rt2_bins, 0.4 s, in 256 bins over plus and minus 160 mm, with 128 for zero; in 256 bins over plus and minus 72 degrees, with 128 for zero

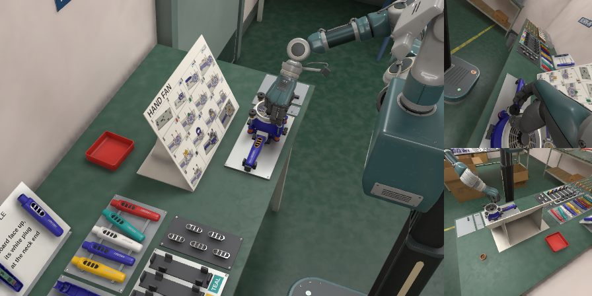R 375 -315 859, -1 -1 -100, 17 98 -1, 28, tips 15 25 125, 23 68 126, 6 68 125, -10 40 66, -21 39 59. Base. Camera 181 906 1963, 21 -66 -72, -94 -35 5

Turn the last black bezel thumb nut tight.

0 129 128 129 129 129 204 182 128 128 128 128 128 128 128 128 128 128 128 128 128 128 128 128 128 128
